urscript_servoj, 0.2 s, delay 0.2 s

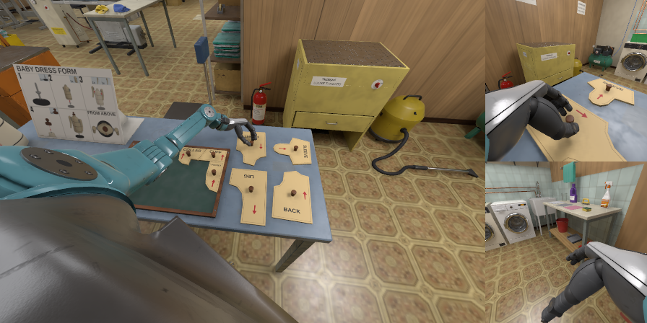R joints -23 0 -18 144 121 97 -58, 294 -311 89, 64 -18 -75, -33 -94 -6, 96, tips 15 -12 123, 21 106 124, 4 106 125. L joints 35 37 -11 57 84 -55 -9, 589 358 34, 6 -66 -74, -100 -9 0, 26, tips 15 -26 125, 21 -67 126, 4 -68 125. Torso joints 314. Base. Head 38 50. Camera 126 47 565, 50 39 -77, 61 -79 0
servoj([-0.4008, 0.0066, -0.3186, 2.5163, 2.1032, 1.7002, -1.0146]) # right
rq_move(0) # right
set_thumb([0.015, -0.012, 0.123]) # right
set_index([0.021, 0.106, 0.124]) # right
set_middle([0.004, 0.106, 0.125]) # right
servoj([0.6187, 0.6382, -0.1836, 0.9947, 1.4696, -0.9528, -0.1602]) # left
rq_move(187) # left
set_thumb([0.015, -0.026, 0.125]) # left
set_index([0.021, -0.067, 0.126]) # left
set_middle([0.004, -0.068, 0.125]) # left
set_torso([0.314])
set_base([0.000, 0.000, 0.0000])
set_head([0.6574, 0.8804])

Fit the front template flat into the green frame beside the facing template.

servoj([0.6193, 0.6269, -0.1801, 0.9705, 1.4732, -0.9430, -0.1910]) # left
rq_move(224) # left
set_thumb([0.015, -0.034, 0.125]) # left
set_index([0.022, -0.057, 0.126]) # left
set_middle([0.004, -0.060, 0.125]) # left
set_base([0.000, 0.000, 0.0001])
